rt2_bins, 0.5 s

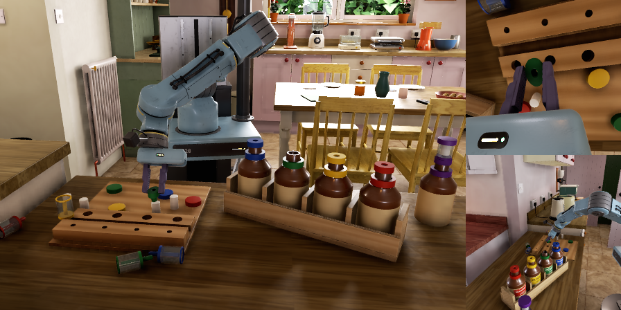R 645 -140 95, 55 -12 -83, -21 -98 0, 24. Base. Camera 1453 -63 464, -93 13 -35, 13 99 1

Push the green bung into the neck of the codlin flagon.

0 123 199 189 126 128 144 186 128 128 128
